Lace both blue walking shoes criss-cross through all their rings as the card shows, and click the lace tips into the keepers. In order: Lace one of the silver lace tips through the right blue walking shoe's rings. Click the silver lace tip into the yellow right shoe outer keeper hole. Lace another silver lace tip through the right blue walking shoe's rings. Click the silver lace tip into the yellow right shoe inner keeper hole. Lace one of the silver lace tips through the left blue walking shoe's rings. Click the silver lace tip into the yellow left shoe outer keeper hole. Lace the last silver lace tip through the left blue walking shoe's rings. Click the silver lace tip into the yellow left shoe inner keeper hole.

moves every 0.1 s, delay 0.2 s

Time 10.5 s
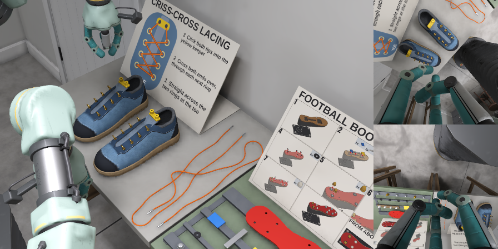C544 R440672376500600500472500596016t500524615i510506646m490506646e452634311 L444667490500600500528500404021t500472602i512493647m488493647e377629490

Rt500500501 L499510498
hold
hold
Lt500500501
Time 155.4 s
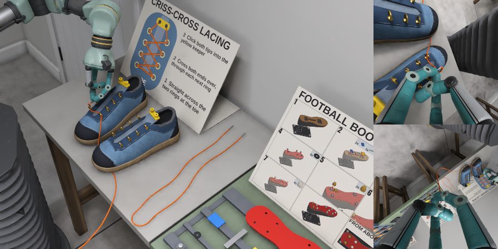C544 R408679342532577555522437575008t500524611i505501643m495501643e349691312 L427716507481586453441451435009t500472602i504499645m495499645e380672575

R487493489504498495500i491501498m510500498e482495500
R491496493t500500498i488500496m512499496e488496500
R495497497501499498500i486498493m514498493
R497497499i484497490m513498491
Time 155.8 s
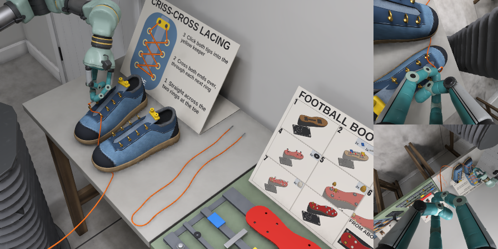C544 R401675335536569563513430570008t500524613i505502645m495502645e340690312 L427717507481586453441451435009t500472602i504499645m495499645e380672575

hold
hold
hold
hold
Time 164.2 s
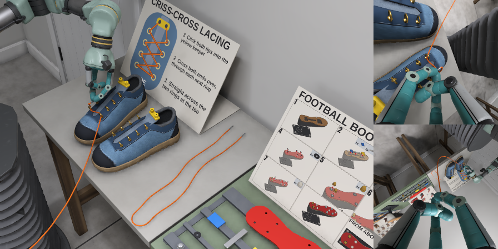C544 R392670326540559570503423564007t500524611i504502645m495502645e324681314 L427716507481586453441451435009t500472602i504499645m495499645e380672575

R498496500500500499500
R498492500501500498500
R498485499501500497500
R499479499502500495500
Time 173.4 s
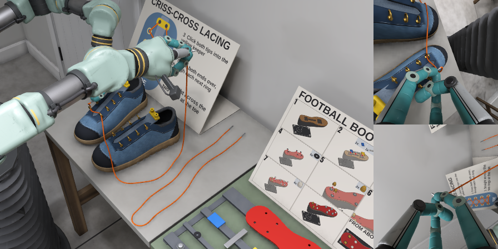C544 R497647462566533567429557542007t500524611i504502645m495502645e409627371 L427717507481586453441451435009t500472602i504499645m495499645e380672575

R512539477480495490500
R501539471481494492500
R488539468481493494500e499512478
R480538469481492497500e496511476
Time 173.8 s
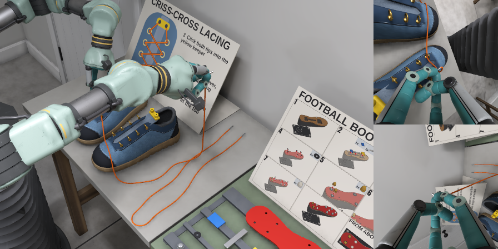C544 R506660458566541562434572523007t500524611i504502645m495502645e415634373 L427717507481586453441451435009t500472602i504499645m495499645e380672575

R473538471480491500500
R469539475480491502500
R466539478480490503500
R464539480480490503500
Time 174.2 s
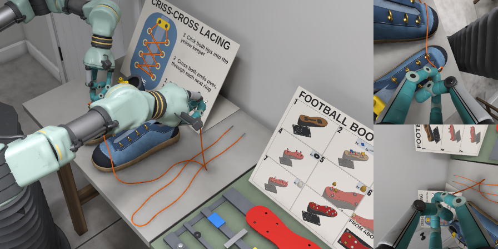C544 R503672449564550558437578504007t500524611i504502645m495502645e413636365 L427716507481586453441451435009t500472602i504499645m495499645e379672575

R463539481480490503500
R463539482481491503500
R464539481482492504500
R466539479484493506500e497502493
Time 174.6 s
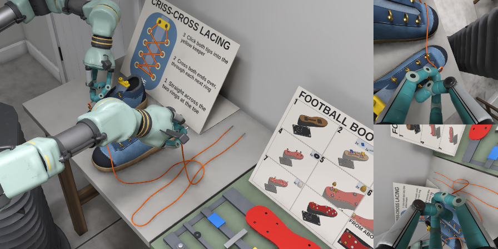C544 R492686442556564552436574479007t500524611i504502645m495502645e410636360 L427716507481586453441451435009t500472602i504499645m495499645e380672575

R470540475486494507500
R474540471487494508500
R480540469488495508500
R487540468488495508500
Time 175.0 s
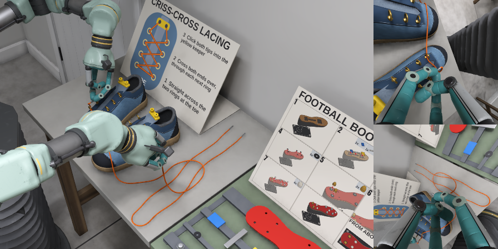C544 R479702434547577542435563458007t500524611i504502645m495502645e408635357 L427716507481586453441451435009t500472602i504499645m495499645e380672575

R500540472490496507500
R511540478491496507500
R522540489493497505500
R529539499494498504500
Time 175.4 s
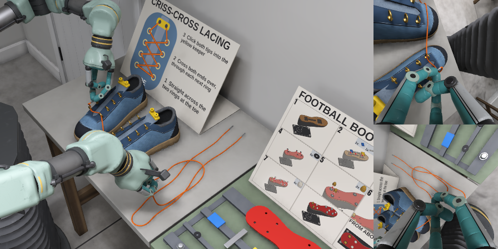C544 R474714424539585535433552447007t500524611i504502645m495502645e408639354 L427716507481586453441451435009t500472602i504499645m495499645e380672575

R530536509
R527533514
R521527515
R515521514
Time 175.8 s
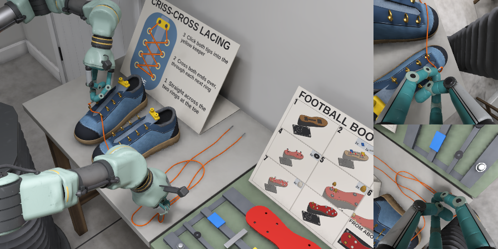C544 R483729421532591528432543441007t500524611i504502645m495502645e417646360 L427717507481586453441452435009t500472602i504499645m495499645e380672575

R511515512
R507511510
R505509508
R504507507
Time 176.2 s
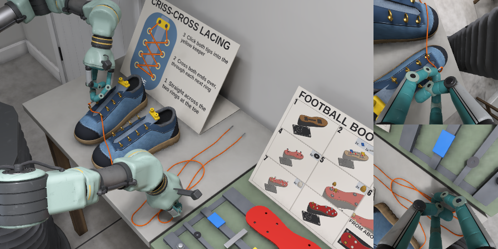C544 R489738426532591528432542441007t500524611i504502645m495502645e423651367 L427716507481586453441451435009t500472602i504499645m495499645e380672575

R503505505
R502503503
hold
R499500501
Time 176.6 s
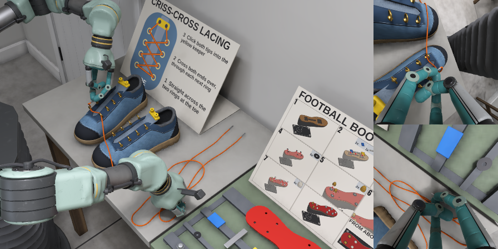C544 R491741428532591528432542441007t500524611i504502645m495502645e425653370 L427716507481586453441451435009t500472602i504499645m495499645e379672575

hold
hold
hold
Ri508504501m492504501
Rt500500501i509505501m491505501
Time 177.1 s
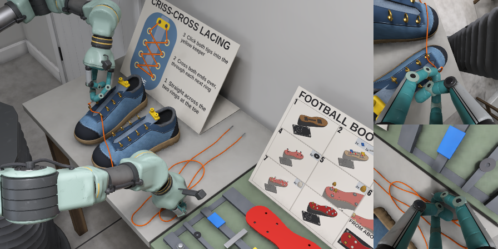C544 R491742429532590528432543441007t500524611i504502645m495502645e426654371 L427716507481586453441451435009t500472602i504499645m495499645e379672575

Ri509505501m491505501
Rt500500502i507504502m494504502
R499498500i502501501m499501501
Ri499500501m502500501
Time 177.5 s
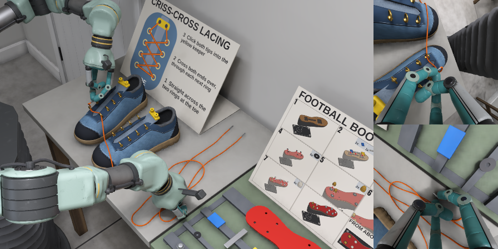C544 R491742429532591528432543441019t500524612i512507645m487507646e426654371 L427716507481586453441451435009t500472602i504499645m495499645e379672575

Rt500500498m503499500
hold
hold
hold
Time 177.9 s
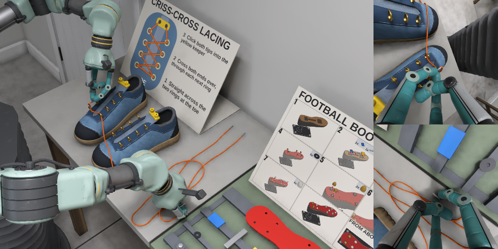C544 R491741429532591528432543441020t500524613i512507647m487507647e426654371 L427716507481586453441451435009t500472602i504499645m495499645e380672575

R498497500
R498495500t500500501
R496490500
R492485501t500500502
R484478506500499501500e494489497
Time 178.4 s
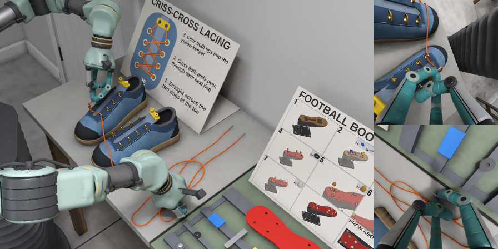C544 R491741429532590528432543441019t500524611i512507647m488507646e425654371 L427716507481586453441451435009t500472602i504499645m495499645e380672575

R476472512500498501500t500499502e492484497
R465467522501497502500
R455465530501497502500
R448466538502497503500e489473509
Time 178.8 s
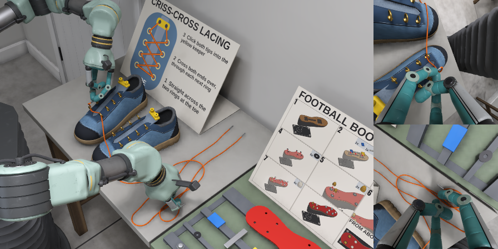C544 R487735430531591529432542440018t500524613i512507647m488507646e423650369 L427717507481586453441451435009t500472602i504499645m495499645e380672575

R445468542502497503500e492479510
R445471545502497504500e497488509
R445472547502496504500e500491513
R445475549502496504500e505499515
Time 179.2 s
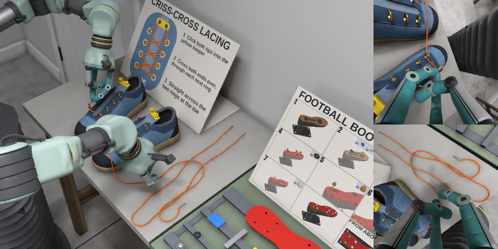C544 R470723444527591532433541439018t500523614i512507647m488507646e419640371 L427717508481586453441451435009t500472602i504499645m495499645e380672575

R446477549502496503500e512511515
R452481545502497503500e520527513
R460484539502497502500e526542512
R469488529502498502500e526548511
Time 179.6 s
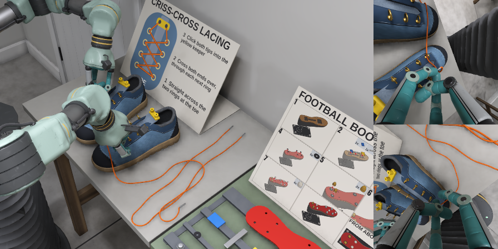C544 R452715460522591534434540437018t500524614i512507647m488507646e419638375 L427717508481586453441451435009t500472602i504499645m495499645e380672575

R481492517e518536507
Re510521504
hold
hold
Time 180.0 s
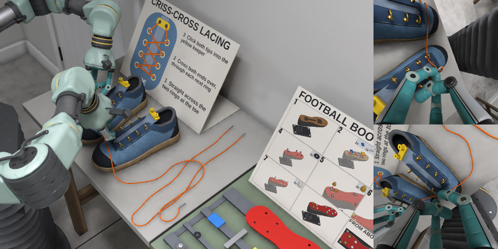C544 R443712470520591536434540436018t500523614i512507647m488507646e427651378 L427717508481586453441451435009t500472602i504499645m495499645e380672575

R499499500
hold
hold
R500495496
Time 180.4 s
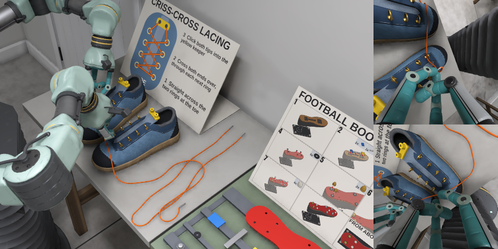C544 R442711470520591536434540436018t500524614i512507647m488507646e428653378 L427716507481586453441451435009t500472602i504499645m495499645e380672575

R501490491e494492493
R504480482e487481484
R507473473e481474478
R510467466500501500500e478476471
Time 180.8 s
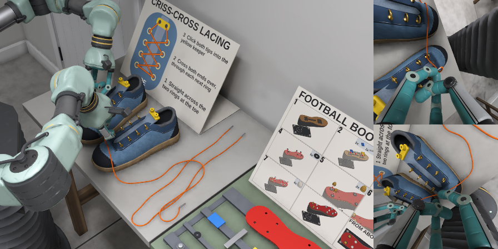C544 R443710469520591536435540436018t500523614i512507647m488507646e427652378 L427717508481586452441451435009t500472602i504499645m495499645e380672575

R511466460500502500500e479485468
R513468455500504500500
R515471451500506500500
R517473449500507500500
